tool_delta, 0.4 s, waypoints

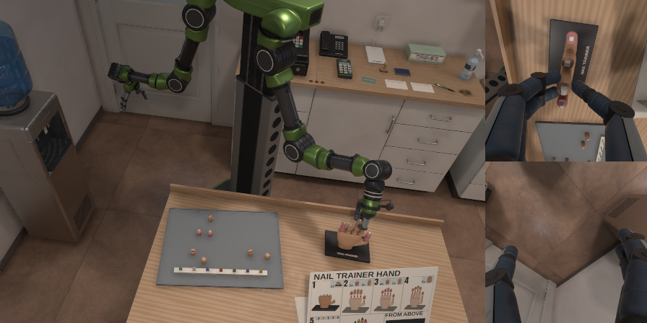R -529 1318 1739, 0 100 0, -72 0 -69, 126, tips 0 -75 146, 12 74 147, -12 74 147. L 513 1142 837, 1 100 8, -13 8 -99, 14, tips 0 16 145, 12 -15 146, -12 -16 146. Base. Camera 2182, 4 71 70, 100 -6 0

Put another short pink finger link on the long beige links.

R500500500500500500500 L492499479500500501551t500527500i500473500m500474500 B500500500
